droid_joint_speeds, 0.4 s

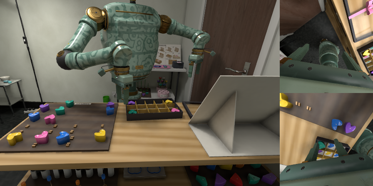R joints 38 39 -44 109 100 -131 -3, 414 -229 94, 0 1 -100, -99 -14 0, 51. L joints 58 66 -68 126 108 -109 113, 353 286 149, 0 -1 -100, 35 -94 1, 110. Torso joints 418. Base. Camera 985 -452 366, -82 45 -37, 47 88 2

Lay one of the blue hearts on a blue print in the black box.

[-0.41, 0.18, 0.32, 0.21, -0.13, 0.06, -1.75, 0.54, 0.00, 0.00, 0.00, 0.00, 0.00, 0.00, 0.00, 0.00, 0.000, 0.000, 0.000, 0.000]
